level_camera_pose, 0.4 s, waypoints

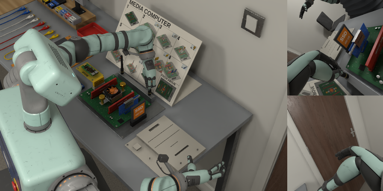R 195 1049 741, 35 35 87, 94 -11 -33, 81, tips 13 -10 103, 18 89 104, 3 90 105. L 35 1224 1236, 1 100 -1, -37 1 93, 0, tips 19 -38 103, 19 -49 106, 4 -37 102. Base. Camera 1306, 1 72 69, 100 -1 0
R549762435535535587594489467081t500500500i500500500m500500500 L509806559501600499463501593000t500500500i500500500m500500500 B500500500

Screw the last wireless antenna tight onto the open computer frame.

R548762435534534587594489467081 L509806559500600500478500598000t495494498i499509497m500497501
